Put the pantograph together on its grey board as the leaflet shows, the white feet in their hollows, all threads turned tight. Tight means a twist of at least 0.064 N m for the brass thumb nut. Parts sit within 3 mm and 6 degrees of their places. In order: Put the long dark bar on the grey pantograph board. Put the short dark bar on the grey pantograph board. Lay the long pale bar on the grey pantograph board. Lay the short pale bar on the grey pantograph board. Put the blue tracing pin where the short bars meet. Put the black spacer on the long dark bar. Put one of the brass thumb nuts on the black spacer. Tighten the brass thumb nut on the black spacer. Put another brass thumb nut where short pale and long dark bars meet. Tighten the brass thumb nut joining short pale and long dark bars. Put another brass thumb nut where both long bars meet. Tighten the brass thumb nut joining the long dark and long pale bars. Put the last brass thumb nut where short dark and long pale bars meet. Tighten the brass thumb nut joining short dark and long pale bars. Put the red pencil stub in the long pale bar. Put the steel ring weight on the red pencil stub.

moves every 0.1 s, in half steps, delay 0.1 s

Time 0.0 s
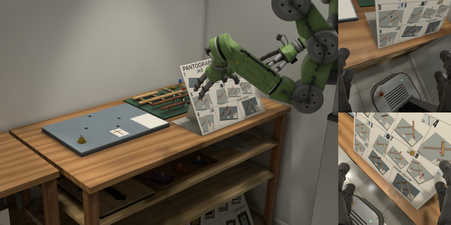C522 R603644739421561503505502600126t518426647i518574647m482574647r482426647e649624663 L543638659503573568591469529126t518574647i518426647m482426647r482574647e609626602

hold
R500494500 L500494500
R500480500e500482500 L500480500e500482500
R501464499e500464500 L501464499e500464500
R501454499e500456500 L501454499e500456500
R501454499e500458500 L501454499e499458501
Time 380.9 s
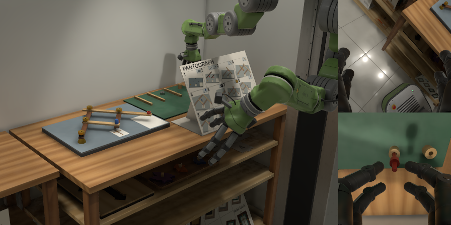C522 R531682821507600506433500574029t519477647i518523647m482522647r482478647e553599747 L526637543438573529508469595126t518574647i518426647m482426647r482574647e612616579

R501516497
R501508497
R502502499
hold
R502498499498500501500
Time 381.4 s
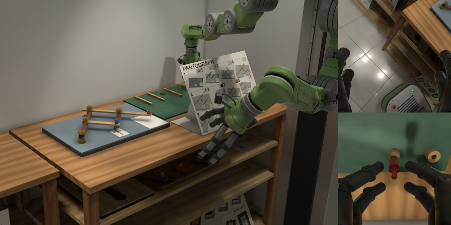C522 R531686821507600506433500574029t519477647i518523647m482522647r482478647e553599748 L526637543438573529508469595126t518574647i518426647m482426647r482574647e612616579

Rt500503500i500497500m500497500r500503500
Rt500505500i500495500m500495500r500505500
Rt500505500m500495500
Rt500505500i500495500m500495500r500505500
Rt500505500i500495500m500495500r500505500
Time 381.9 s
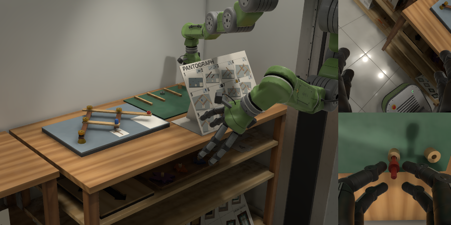C522 R531686821507600505433501574020t519482647i518519647m482518647r482482647e552598749 L526637543438573529508469595126t518574647i518426647m482426647r482574647e612616579

Rt500505500i500495500m500495500r500505500
Rt500505500i500495500m500495500r500505500
Rt499500500i500499500m500494500r500505500
Rm500494500r500505500
Rt500500499i500500499m500494500r500505500
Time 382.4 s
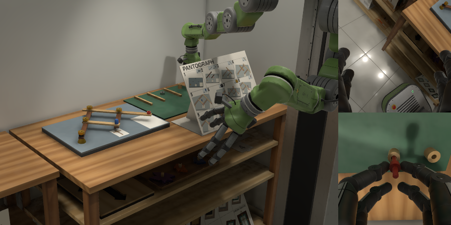C522 R531686821506600505433500574014t518486647i518516647m482511647r482489647e552598749 L526637543438573529508469595126t518574647i518426647m482426647r482574647e612616579

Rm500494500r500505500
Rr500505500
Rt500508497i500488496m500490495r500509495
Rt500515494i500477490m500480488r500519489
R503496497t500521490i500470484m500472481r500527482
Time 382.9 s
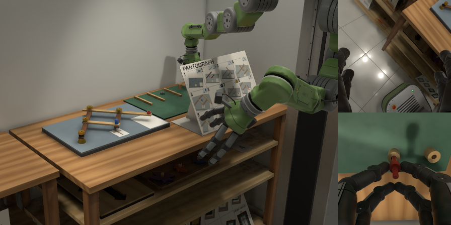C522 R531686821507600505433501574012t519487646i518515646m482505647r482493646e552598749 L526637543438573529508469595126t518574647i518426647m482426647r482574647e612616579

R503488497i500472485m500474483r500526484
R501476497e503506490
R501456497e504508488
R499436498502500499500
R492418490506496500500
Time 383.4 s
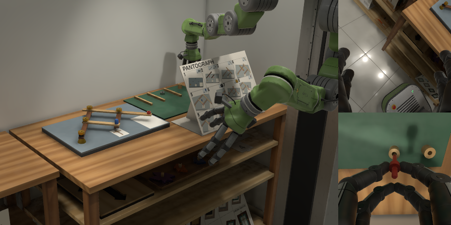C522 R531679821506600506433500574009t519488646i518513646m482504645r482494645e553600747 L526637543438573529508469595126t518574647i518426647m482426647r482574647e612615579

R481410481512494498500
R466418469520490495500
R455428461525486493500
R449436456528484490500
R445438456530482490500
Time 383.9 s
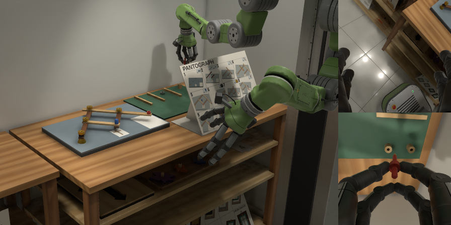C522 R522657814508597524426490567009t519488646i518513646m482504645r482494645e553604733 L526637543438573529508469595126t518574647i518426647m482426647r482574647e612615579

R445440456530482488500
R447440457528484488500
R453444461528486488500
R459452466526488489500
R464460470520490491500
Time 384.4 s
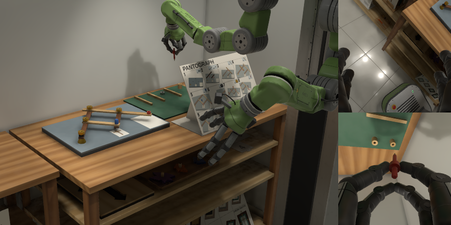C522 R508641804513585551416482551009t519488646i518513646m482504645r482494645e548609717 L526637543438573529508469595126t518574647i518426647m482426647r482574647e612615579

R473468477514492493500t500517492i501476489m500478487r500522488
R484478484511496494500t500511495i501484494m500486493r500514493
R491486492506498498500t500509497i501488496m500489495r500511495
R497494497502498499500i501487496
Rt500509496i501487495
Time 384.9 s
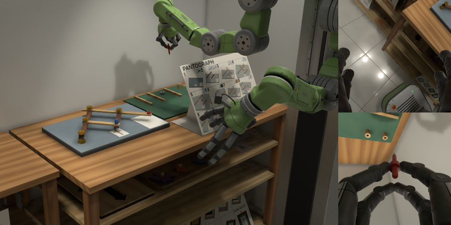C522 R502635800514578560412481544011t519487647i518514646m482505646r482494646e546610712 L526637543438573529508469595126t518574647i518426647m482426647r482574647e613615579

Ri501486495m500488494
Ri501486495
R504496499i501486495
R504486499i501486494e500490500 L502488499e497496499
R502472499i501486494e500476500 L502472499e497482497
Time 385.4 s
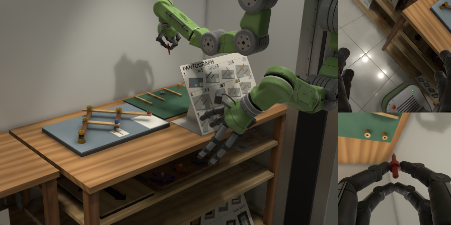C522 R502634800514578561412481544011t519487646i518514647m482505646r482494646e546610711 L526637543438573529508469595126t518574647i518426647m482426647r482574647e613615579

R502458499i501486494e498464501 L504458499e497468499
R504454499i501487495e498462501 L504456499e499462498
R504460499i502487495e500464500 L504460499e499462498
R504470499i502487495e499466498 L502470499e500466500
R502484499i502487495e501476497 L502484499e501476502
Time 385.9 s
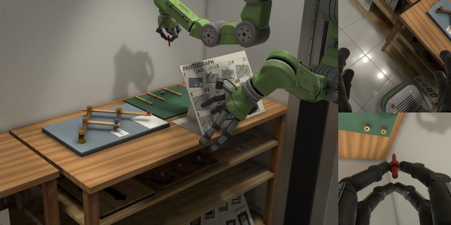C522 R502624800514578561412481544011t519487646i518514646m482505646r482494646e546602712 L526626542438573529508469595126t518574647i518426647m482426647r482574647e612607579

Ri502487495
Ri502487495
R504496499i502487495
Ri502487495
Ri502487495
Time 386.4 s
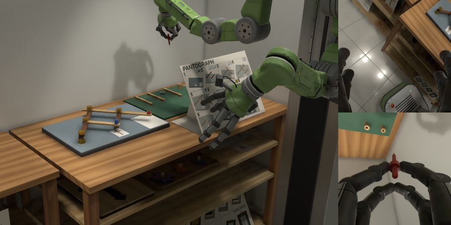C522 R502623800514578561412481544011t519487646i518514646m482505646r482494646e546599711 L526625543438573529508469595126t518574647i518426647m482426647r482574647e612604579

R499498492i502487495
R492500482498496501500i502487495
R482502466492492501500i502487495
R474502448487488500500i502487495
R463504430486484503500t499511496i502485494m500487493r500513494
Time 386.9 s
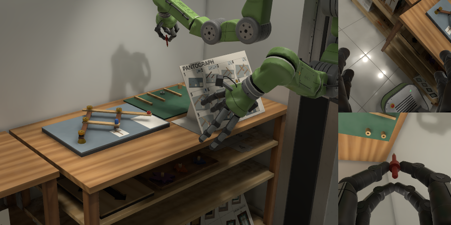C522 R498624794511581558411483541011t519487646i518514646m482505646r482494646e546599710 L526625543438573529508469595126t518574647i518426647m482426647r482574647e612604579

R459508417484482503500t499513494i502482492m500484491r500516492
R459512412482482502500t500515493i502480490m500481489r500519490
R463518409479480501500t500517492i502477489m500479488r500521488
R466526408478480499500t500518491i502474487m500476486r500524486
R471530409480480498500t500520490i502472485m500474484r500526484
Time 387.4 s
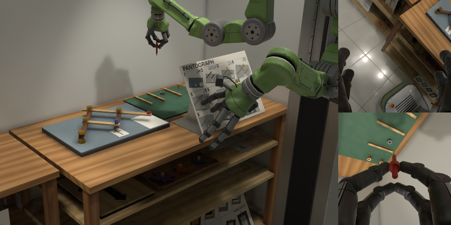C522 R486628770501589546405487527010t518487646i518513646m482504646r482494645e546598703 L526625542438573529508469595126t518574647i518426647m482426647r482574647e612604579

R475536409480480498500i502472486
R480542410480480498500i502472486
R486548410480480498500i502472485
R489550413480482496500i502472485
R492554416480482496500i502472485
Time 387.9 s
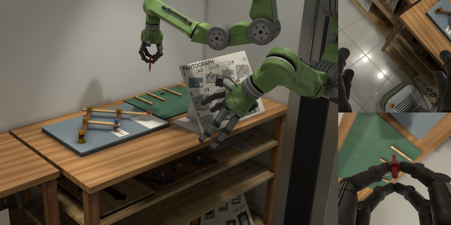C522 R480640745496595530401492511009t518488646i518513646m482504646r482494645e549600695 L526625542438573529508469595126t518574647i518426647m482426647r482574647e612604579

R496560419482482496500i502472485
R501564422484482495500i502472485
R503564427484482495500i502472485
R505562441486486496500i502472485
R504560456489490498500t500518491i502475487m500477486r500523487
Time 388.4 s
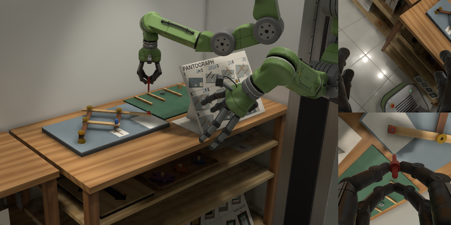C522 R479657724497599514400498495009t518488646i518513646m482504646r482494645e552604690 L526625542438573529508469595126t518574647i518426647m482426647r482574647e612604579

R502552474494494500500t500516493i502477489m500479488r500521489
R502542489496496501500t500513495i502482492m500483491r500517492
R503530497498498501500t501512495i502483493m500485492r500515493
R502518499t501509496i502487495m500489494r500511495
Ri502487495
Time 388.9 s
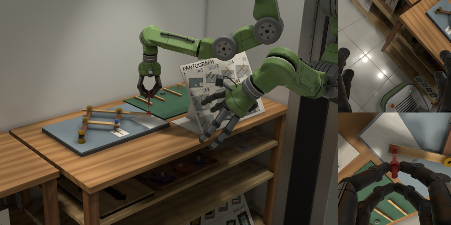C522 R479669719497600509400498490010t518487647i518513646m482504646r482494646e554608689 L526625542438573529508469595126t518574647i518426647m482426647r482574647e612604579

Ri502487495
Ri502487495
R503500501i502487495
Ri502487495
R502504499i502487495
R504510499501500497500i502487495
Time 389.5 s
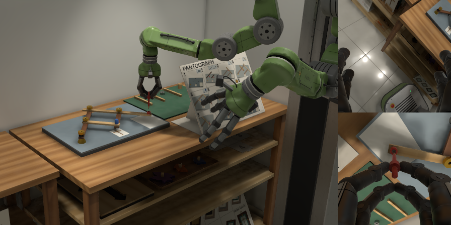C522 R479670719497600509400498490010t519487646i518514646m482505646r482494646e554609689 L526625542438573529508469595126t518574647i518426647m482426647r482574647e612604579

R504514499i502487495
R502514499i502487495
R501516502i502487495
R503518501i502487495
R502520499i502487495
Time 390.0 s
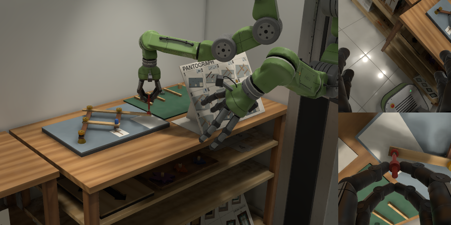C522 R479674719499600510400500490011t519487646i518514646m482505646r482494646e553610689 L526625542438573529508469595126t518574647i518426647m482426647r482574647e612604579

R502524499501500502500i502487495
R503526501i502487495
R503522501i502487495
R502516499i502487495
R502510499i502487495
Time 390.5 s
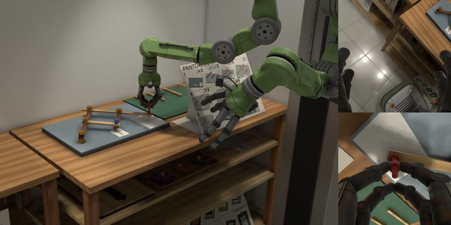C522 R479681719498599510400499491011t519487646i518514646m482505646r482494646e553612689 L526625542438573529508469595126t518574647i518426647m482426647r482574647e612604579

Rt499510496i502487495
R502500499i502487495
Ri502487495
Ri502487495
Ri502487495
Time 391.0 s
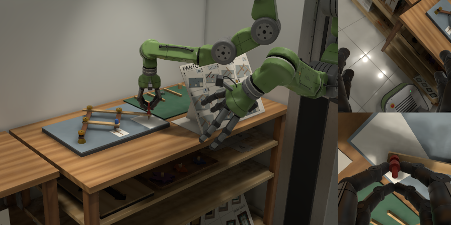C522 R479682719498599510400499491010t518487646i518514646m482505646r482494646e553612689 L526625542438573529508469595126t518574647i518426647m482426647r482574647e612604579

Ri502487495
R502500499i502487495
R502502499i502487495
R502502499i502487495
Ri502487495
Rt501510496i502487495
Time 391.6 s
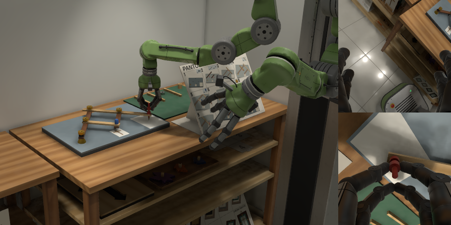C522 R479683718498599510400499490010t518487646i518514646m482505646r482494646e553612689 L526625542438573529508469595126t518574647i518426647m482426647r482574647e612604579

Ri502487495
Ri502487495
Ri502487495
Ri502487495
Rt500509496i502488495m500489495
Rt500504499i501494498m500495498r500505498
Rt500499500i500500501m500501500r500500501
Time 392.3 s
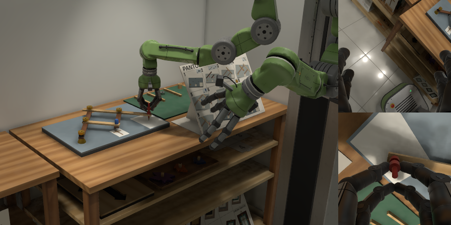C522 R479683718498599510400499491011t518487646i518514646m482505646r482494646e553612689 L526625542438573529508469595126t518574647i518426647m482426647r482574647e612604579

Ri500501500r500499500
Rt500499500i500502500m500501500r500498500
Rt500498499i500502499m500502499r500498499
Rt500497500i500503500m500503500r500497500
Rt500491500i500508500m500514500r500488500
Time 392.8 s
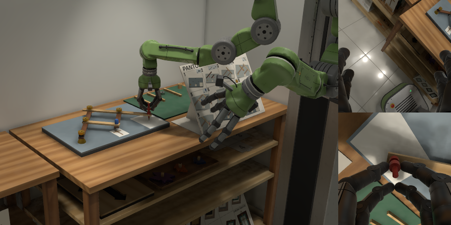C522 R479683718498599510400499491015t518485647i518516647m482507646r482491646e553612689 L526625542438573529508469595126t518574647i518426647m482426647r482574647e612604579

Rt500493500m500514501r500487501
Ri500504500m500512501
Rt500499500
Rm500503500r500497500
hold
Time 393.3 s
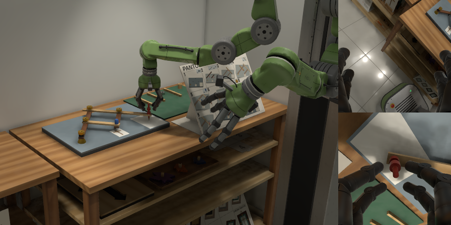C522 R479683718498599510400499491030t518477647i518523647m482522647r482478647e553612689 L526625542438573529508469595126t518574647i518426647m482426647r482574647e612604579

hold
R500490500
R500476500t500498500i500502500m500502500r500498500
R502456499e500494500
R504438501m500502500r500498500e500490500
R503428508502506499500
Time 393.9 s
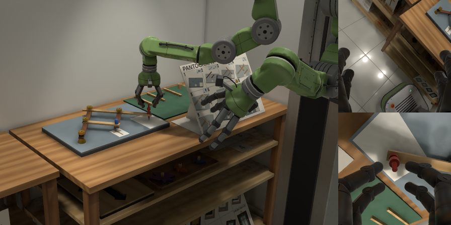C522 R479678718498599510400499490032t518476647i518524647m482524647r482476647e554612688 L526625542438573529508469595126t518574647i518426647m482426647r482574647e612604579

R500430519504512499500
R500446536506522500500
R499464553510532503500
R497476573515544506500
R498480587520552508500
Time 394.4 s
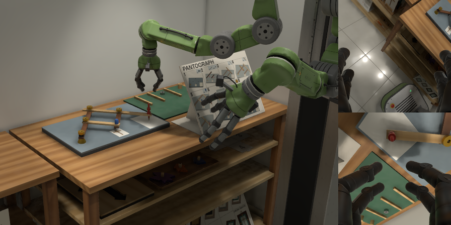C522 R479662726499599515400498506034t518475647i518525647m482525647r482475647e552607690 L526625542438573530508469595126t518574647i518426647m482426647r482574647e612604579

R498484594523556511500
R498484598524560515500
R498484598525560517500
R496482599524558519500
R496482599525556523500
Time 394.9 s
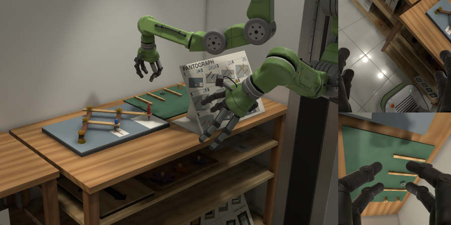C522 R478658752502594534418482555034t518475647i518525647m482525647r482475647e546605697 L526625542438573529508469595126t518574647i518426647m482426647r482574647e612604579

R498484600526556525500
R498484600526554527500
R498484598527552529500
R497484596527550531500
R499486589524546534500
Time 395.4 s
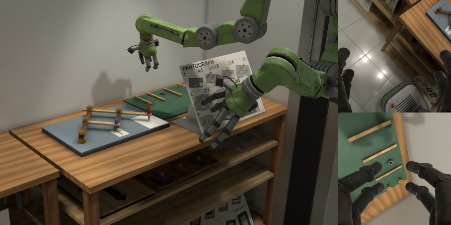C522 R476653780505585553463452580034t518475647i518525647m482525647r482475647e539602706 L526625543438573529508469595126t518574647i518426647m482426647r482574647e612604579

R505496576514540535500
R515510562503536539500
R526528546488530544500
R534542533476526546500
R541548528468524547500
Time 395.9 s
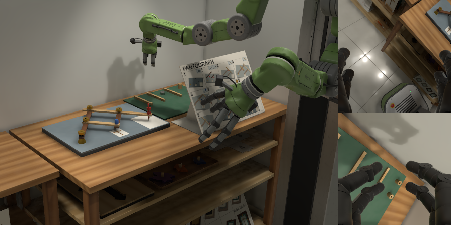C522 R478655800498582557513444582034t518475647i518525647m482525647r482475647e539601714 L526625543438573529508469595126t518574647i518426647m482426647r482574647e612604579

R543550526463524546500
R538548523466522541500
R532544521468520536500
R527546516472518529500
R524548513478514522500
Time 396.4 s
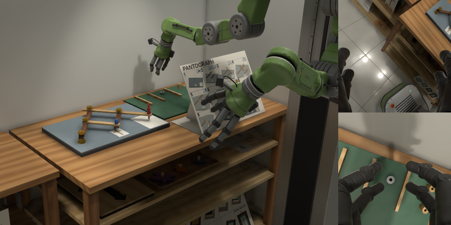C522 R487669806473591532548483586034t518475647i518525647m482525647r482475647e548603723 L526625543438573529508469595126t518574647i518426647m482426647r482574647e612604579

R515546507486508513500
R510540503492504507500
R504528501
R504516499
R504506499
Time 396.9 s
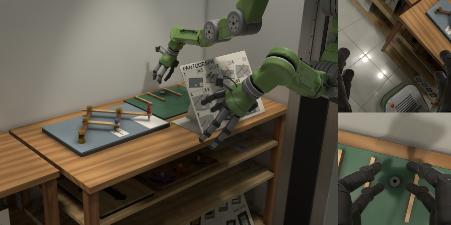C522 R490681808465591523555500583034t518475647i518525647m482525647r482475647e550603729 L526625543438573529508469595126t518574647i518426647m482426647r482574647e612604579

hold
hold
hold
R502506499
R502516499
R501528497
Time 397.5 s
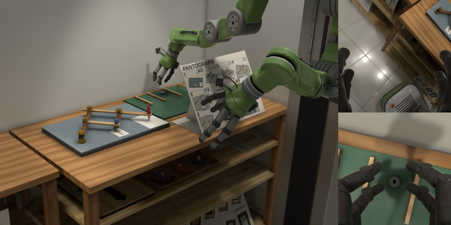C522 R490683808465591523555500583034t518475647i518525647m482525647r482475647e550603730 L526625543438573529508469595126t518574647i518426647m482426647r482574647e612604579

R501536497
R502534499501498502500
R502528499
R502526499
R501522497
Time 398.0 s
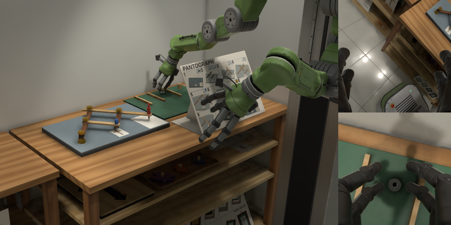C522 R490691808464591523554500584034t518475647i518525647m482525647r482475647e548603733 L526625543438573529508469595126t518574647i518426647m482426647r482574647e612604579

R502514499
R504508499
R504502499
hold
Rt500503500i500496500m500497500r500503500
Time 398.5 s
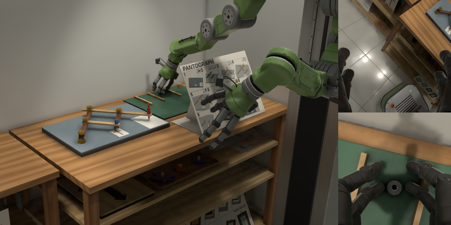C522 R490695808464590523554500584034t518475647i518525647m482525647r482475647e547602735 L526625542438573529508469595126t518574647i518426647m482426647r482574647e612604579

Rt500505500i500494500m500495500r500505500
Rt500505500
Rt500505500i500494500m500495500r500505500
Rt500505500i500494500m500495500r500506500
Rt500505500i500494500m500495500
Rt500505500i500494500m500495500r500507500
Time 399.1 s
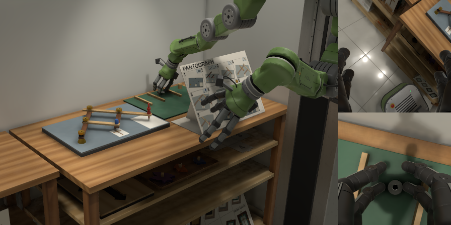C522 R490695808464590523554500584019t518482647i518517647m482520647r482477647e547602735 L526625542438573529508469595126t518574647i518426647m482426647r482574647e612604579

Rt500505500i500494500m500495500r500507499
Rt500505500i500494500m500495500r500508499
Rt500505500i500494500m500499500r500509499
Rt500505500i500494500r500504499
Rt500505500
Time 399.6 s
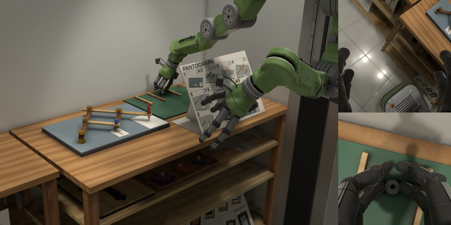C522 R490695808464590523554500584003t518490647i518509647m482515647r482477648e547602735 L526625542438573529508469595126t518574647i518426647m482426647r482574647e612604579

Rt500501500i500498499m500497499r500505498
Rt500503498i500493496m500491497r500511497
Rt500508496i500486493m500485494r500519494
R504492501t500513493i500480489m500479490r500526490
R504480501t500506497i500490495m500489496r500516495
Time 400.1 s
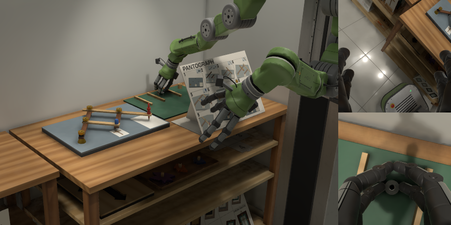C522 R490695808464590523554500584000t518493646i518505646m482513646r482477647e547602735 L526625542438573529508469595126t518574647i518426647m482426647r482574647e612604579

R502456499t500502499i500497499m500495499r500509498
R501440497t500501499m500495498
R501440497t500501499
R502450499i500497498
R503466501
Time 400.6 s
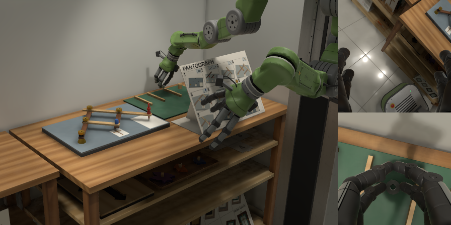C522 R490684808464590523554500584000t518492646i518505646m482515647r482479648e550603730 L526625543438573529508469595126t518574647i518426647m482426647r482574647e612604579

R501480502m500493498
R500490500
hold
hold
hold
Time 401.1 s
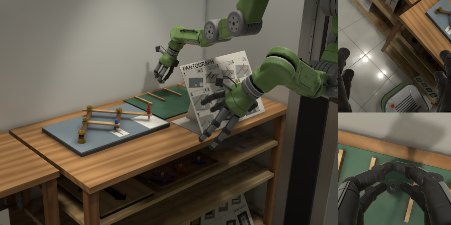C522 R490680808464590523554500584000t518492646i518505646m482515647r482479647e550602729 L526625543438573529508469595126t518574647i518426647m482426647r482574647e612604579

hold
hold
hold
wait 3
R501492497501496497500
R499488496505490496500
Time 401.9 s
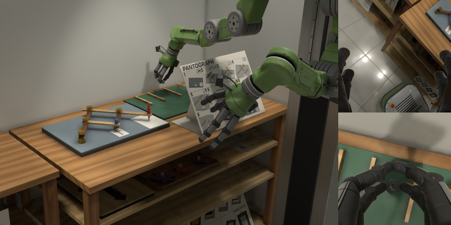C522 R490680808464590523554500584000t518492646i518505646m482515647r482479647e550602729 L526625543438573529508469595126t518574647i518426647m482426647r482574647e612604579

R491480492510478492500
R485472488513468487500e492504490
R482464485518458483500
R480458484521450480500
R477454482520444478500
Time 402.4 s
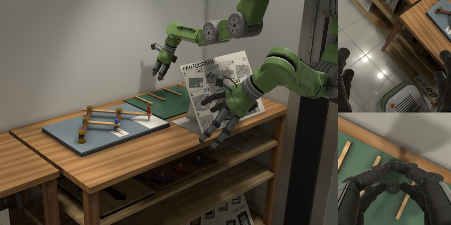C522 R487674805467591524532486594000t518492646i518505646m482515647r482479647e549603726 L526626543438573529508469595126t518574647i518426647m482426647r482574647e612605579

R476454481519442476500t500503499
R475452481519444476500i500496498
R476454481519444476500
R478456478518442477500
R481460477518442477500t500502499
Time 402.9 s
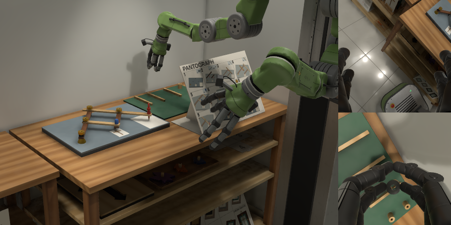C522 R480662801474593527475467591000t518492646i518505646m482515647r482479647e544600724 L526625543438573529508469595126t518574647i518426647m482426647r482574647e612605579

R486470471518442477500i500496499
R491482463515442476500
R500492456514442474500
R503498453514442474500
R505502452512442475500
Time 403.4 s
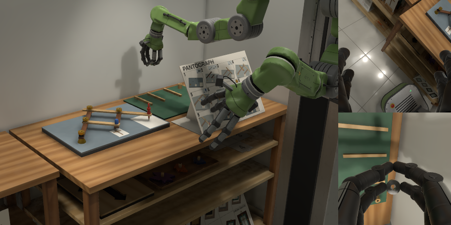C522 R476655792480594529424467556000t518492646i518505646m482515647r482479647e542601718 L526625543438573529508469595126t518574647i518426647m482426647r482574647e612605579

R505502452511442475500
R504502450511442475500
R506504449510442473500
R506502449510442473500
R504502450510442473500i500497498
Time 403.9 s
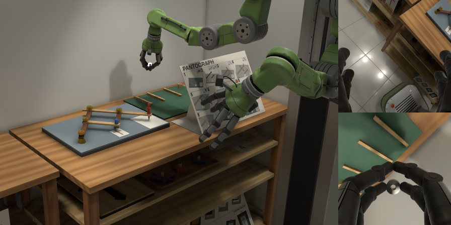C522 R477656778487594530401485503000t518492646i518505646m482515647r482479647e544605710 L526625543438573529508469595126t518574647i518426647m482426647r482574647e612605579

R505502452508442474500
R507502451507442472500
R505502452505442473500
R504502450505442473500
R504502450505442471500
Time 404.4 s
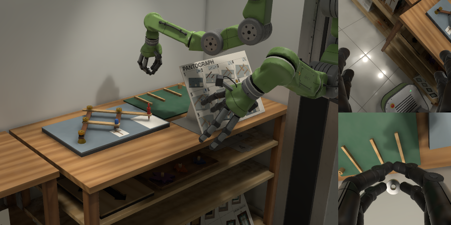C522 R478657765494594532415512449000t518492646i518505646m482515647r482479647e546608702 L526625543438573529508469595126t518574647i518426647m482426647r482574647e612605579

R505502452503442472500
R507504451501442472500
R506504449501442472500
R504502450501442472500
R504500450501442472500
